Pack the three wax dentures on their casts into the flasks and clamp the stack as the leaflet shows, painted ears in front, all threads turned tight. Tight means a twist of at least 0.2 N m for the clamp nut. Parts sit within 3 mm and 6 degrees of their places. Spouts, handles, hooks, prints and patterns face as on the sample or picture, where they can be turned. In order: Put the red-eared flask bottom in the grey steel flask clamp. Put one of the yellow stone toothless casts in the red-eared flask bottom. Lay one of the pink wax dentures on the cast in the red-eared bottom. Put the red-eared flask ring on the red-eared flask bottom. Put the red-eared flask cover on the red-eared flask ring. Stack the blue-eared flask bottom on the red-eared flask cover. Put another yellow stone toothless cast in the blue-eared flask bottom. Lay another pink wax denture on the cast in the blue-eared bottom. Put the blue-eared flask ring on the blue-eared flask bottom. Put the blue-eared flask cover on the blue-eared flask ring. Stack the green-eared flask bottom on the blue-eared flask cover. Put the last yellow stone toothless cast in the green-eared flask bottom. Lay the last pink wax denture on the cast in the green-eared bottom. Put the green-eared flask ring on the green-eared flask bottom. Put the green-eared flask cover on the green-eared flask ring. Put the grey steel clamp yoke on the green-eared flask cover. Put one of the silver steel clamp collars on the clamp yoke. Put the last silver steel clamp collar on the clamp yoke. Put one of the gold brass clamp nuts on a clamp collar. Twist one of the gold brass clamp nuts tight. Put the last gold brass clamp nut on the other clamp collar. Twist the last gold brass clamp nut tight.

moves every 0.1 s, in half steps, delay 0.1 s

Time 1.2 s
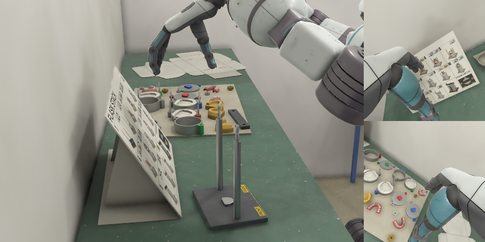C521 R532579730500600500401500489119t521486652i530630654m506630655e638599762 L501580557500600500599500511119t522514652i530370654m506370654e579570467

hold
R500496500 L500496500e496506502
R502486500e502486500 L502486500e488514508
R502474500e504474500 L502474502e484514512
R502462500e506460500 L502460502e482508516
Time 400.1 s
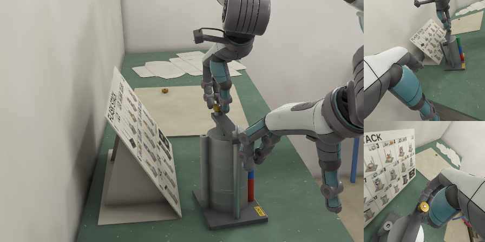C521 R519594523500600499476501597024t514536652i534578654m509582655e548502599 L541590420497597522568519429119t522514652i530370654m506370654e669548378

R500500500500476500500t505497501
R500500500500454500500i500501501
R502500502500430500500t502500501e508484545
R504500504500414500500
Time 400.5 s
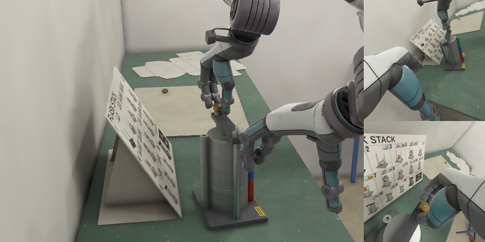C521 R519594523501600500453500588033t520531653i534585655m509584655e548501602 L541590420497597523568519429119t522514652i530370654m506370654e669548378

R504498504500408500500
R502498504498408500500e511498589
R500498504498408500500
R500500504498408500500e512514605
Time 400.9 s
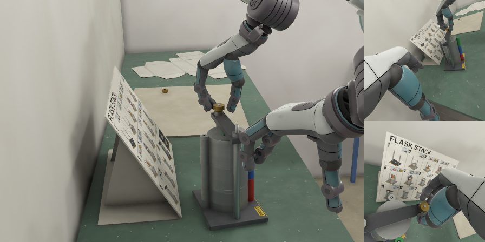C521 R520594523500600501409500541033t521531654i534584655m509584655e550499616 L541590420497597523568519429119t522514652i530370654m506370654e669548378

R500500502498406500500
R500498502498416500500e514530601
R500500504498434500500
R500500502496456498500e509522555
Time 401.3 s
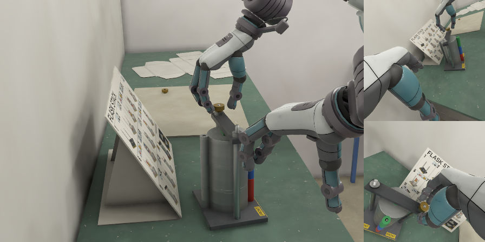C521 R520594524499600502402500479033t521531654i534584655m509584655e552504637 L541590420497597523568519429119t522514652i530370654m506370654e669548378

R500500500496480498500
hold
R500502500500500500500
hold
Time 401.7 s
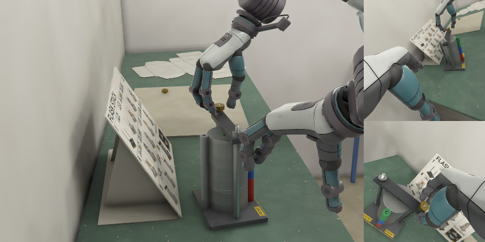C521 R520594524499600500406500466033t521531654i534584655m509584655e553506644 L541590420497597523568519429119t522514652i530370654m506370654e669548378

hold
Rt501505500i500496500m500496500
R500500500500502500500t501506500i500494500m500495500
Rt500506500i500494500m500494500
Rt500506500i500493500m500494500
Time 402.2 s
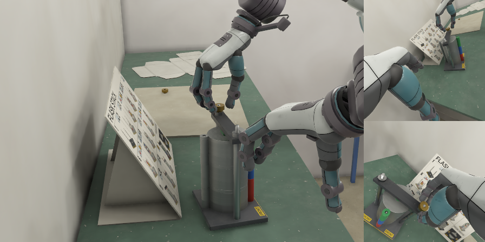C521 R520594524499600501406500466025t521535654i534581655m509581655e553506644 L541590420497597522568519429119t522514652i530370654m506370654e669548378

Rt500505500i500499500m500500499
Rt500502499i500497499m500498499
Rt501513496i499492497m500493497
Rt503525491i498485495m499486495
Rt504533487i497481493m499483493
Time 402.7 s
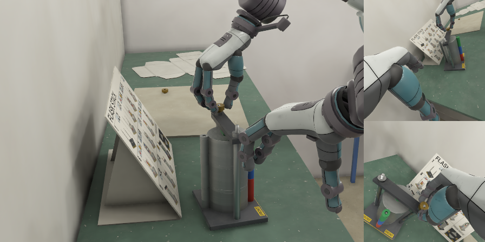C521 R520594524499600501406499466018t522540653i534578655m509578654e553506643 L541590420497597522568519429119t522514652i530370654m506370654e669548378

hold
Rm499484493
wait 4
R500498500500502498500
R500498500500514500500
R500498498500528500500
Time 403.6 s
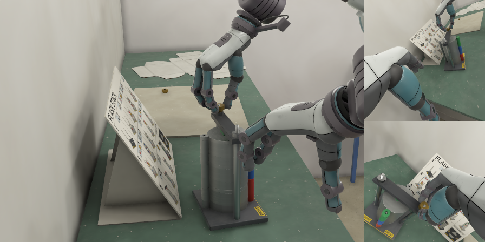C521 R520594524500600501406500467016t522541653i535577655m509577654e553506643 L541590420497597522568519429119t522514652i530370654m506370654e669548378

R502498498500534500500e496482462
R500498498500536500500
R500498498500538500500
R500498498500536500500
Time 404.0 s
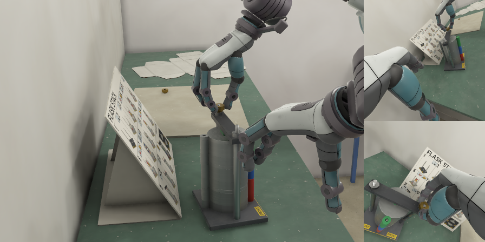C521 R520594524500600500401500489014t520542653i535576654m508576654e552504637 L541590420497597522568519429119t522514652i530370654m506370654e669548378

R500498500502522500500
hold
Rt510531487
hold
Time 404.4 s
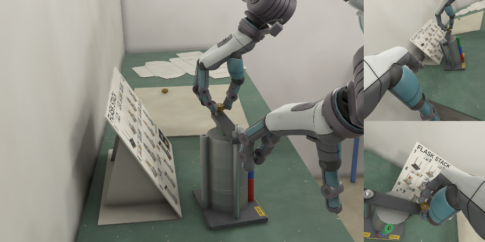C521 R520594523500600500400500506013t517542652i535574654m508577654e551502631 L541590420497597523568519429119t522514652i530370654m506370654e669548378

Rt508524492i497489496m500488495
Rt502508498i499496499m500496499
Rt500499500i499500500m499500500
Ri500501500m500500499
Rt500500499m500500499
Rt500500499i500500499m500501500
Rt500498500i500502499m500503500
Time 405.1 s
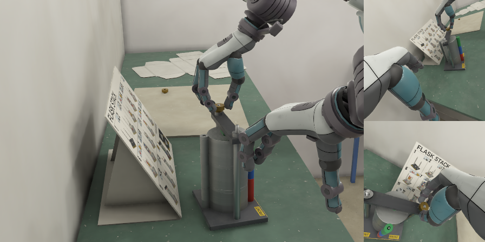C521 R520594523500600501400500506017t517540652i536576655m508578654e551502631 L541590420497597523568519429119t522514652i530370654m506370654e669548378

Rt502492501i499507500m500507500
Rt503490501i498510500m501508500
Rt503493500m501505500
Rt502497500i499503500m501501500
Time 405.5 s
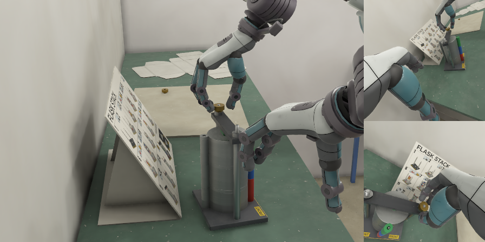C521 R520594524500600501400500506031t518533653i535583654m508585654e551502631 L541590420497597522568519429119t522514652i530370654m506370654e669548378

Rt502500500
R500498500
R500488500
R499474506e511484509
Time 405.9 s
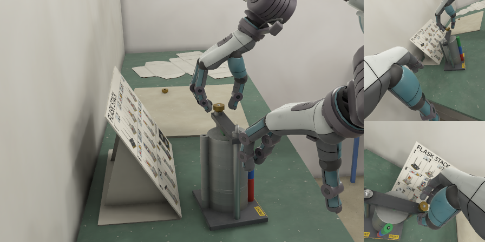C521 R520594524500600501400500506036t521530653i534586654m509586654e551502631 L541590420497597523568519429119t522514652i530370654m506370654e669548378

R494456525e523474532
R491446549e532478557
R486458580e536492585
R480476600e538508603
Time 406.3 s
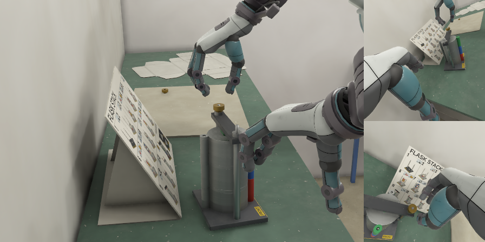C521 R519585530500600501400500506036t521530653i534586654m509586654e556498637 L541590420497597523568519429119t522514652i530370654m506370654e669548378

R477494611500498500500e541520609
R477504611e545526608
R478508607500498500500e548530604
R480510606500496500500e552536599
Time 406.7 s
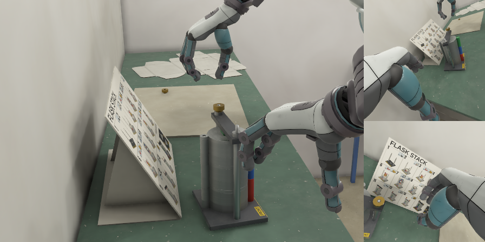C521 R514584554500600500400500505036t521530653i534586654m509586654e564502660 L541590420497597523568519429119t522514652i530370654m506370654e669548378

R478512607500496500500e554542597
R479518609500496500500e552562597
R479522609500496500500e552578595
R478524609500496500500
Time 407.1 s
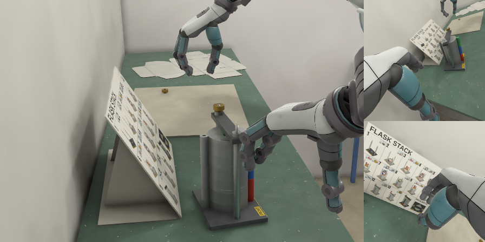C521 R510587576500600500400500501036t521530653i534586654m509586654e575511681 L542590420497597523568519429119t522514652i530370654m506370654e669548378

R478524607502496500500
R480524604502496500500e565548566
R480524604500496500500e568546562
R478524607500496500500e568546556
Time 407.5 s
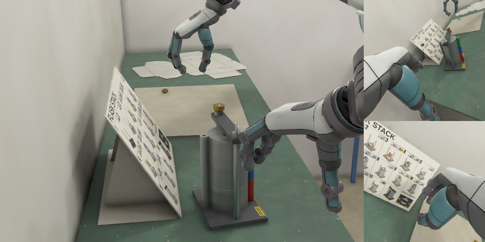C521 R505592599500600501400500498036t521530653i534586654m509586654e588525698 L541590420497597523568519429119t522514652i530370654m506370654e669548378

R478524607500496500500e567546552
R478526607500494500500e565544544
R478524607e562540538
R478524607500496500500e557540533
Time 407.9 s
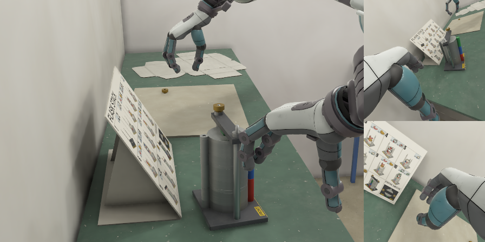C521 R501597622500600500400500494036t521530653i534586654m509586654e603535709 L541590420497597523568519429119t522514652i530370654m506370654e669548378

R478524605500496502500e555536529
R478524607500496502500
R478526607502496500500
R478526607502496500500
